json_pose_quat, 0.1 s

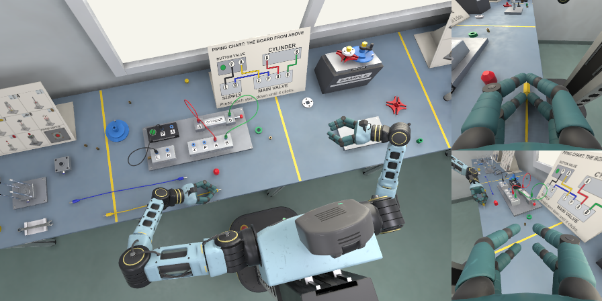R 400 -237 211, 40 79 -46, 89 -45 0, 18, tips 19 -17 131, 19 17 132, -19 17 131, -19 -17 131. L 308 257 33, 1 -89 -46, -100 -2 0, 0, tips 19 5 131, 19 -6 131, -19 -8 131, -19 9 131. Base. Camera 112 247 1302, 27 -7 -96, -22 -98 0
{"right": {"position": [0.400, -0.237, 0.211], "rotation": [0.274, -0.728, -0.447, -0.442], "gripper": 0.018, "thumb": [0.019, -0.017, 0.131], "index": [0.019, 0.017, 0.132], "middle": [-0.019, 0.017, 0.131], "ring": [-0.019, -0.017, 0.131]}, "left": {"position": [0.308, 0.257, 0.033], "rotation": [0.366, 0.609, -0.598, 0.370], "gripper": 0.000, "thumb": [0.019, 0.005, 0.131], "index": [0.019, -0.006, 0.131], "middle": [-0.019, -0.008, 0.131], "ring": [-0.019, 0.009, 0.131]}, "base": [0.000, 0.000, 0.000]}

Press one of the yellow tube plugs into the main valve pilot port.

{"right": {"index": [0.019, 0.017, 0.131], "ring": [-0.019, -0.018, 0.131]}, "left": {"position": [0.307, 0.257, 0.071], "rotation": [0.366, 0.608, -0.599, 0.371], "thumb": [0.019, -0.003, 0.127], "index": [0.019, 0.006, 0.125], "middle": [-0.019, 0.004, 0.126], "ring": [-0.019, -0.005, 0.125]}}
